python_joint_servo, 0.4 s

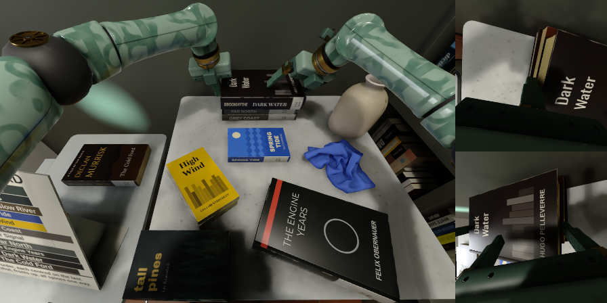R joints 97 21 -69 59 105 -77 40, 752 -92 866, 36 46 -81, 32 -88 -36, 110. L joints 110 15 -98 52 117 -82 69, 739 120 838, 26 -13 -96, 12 -98 16, 0. Torso joints 167. Base. Head 9 52. Camera 225 11 1190, 61 9 -78, 15 -99 0
right.servo_j([1.687, 0.364, -1.198, 1.025, 1.834, -1.341, 0.697])
right.gripper.move(0.110)
left.servo_j([1.925, 0.260, -1.711, 0.903, 2.046, -1.438, 1.200])
left.gripper.move(0.000)
torso.move(0.167)
base.move(0.000, 0.000, 0.000)
head.move(0.150, 0.900)

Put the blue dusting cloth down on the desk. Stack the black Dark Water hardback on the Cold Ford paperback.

right.servo_j([1.677, 0.356, -1.181, 1.032, 1.860, -1.327, 0.668])
left.servo_j([1.926, 0.261, -1.698, 0.921, 2.051, -1.412, 1.202])
base.move(-0.015, 0.010, -0.006)
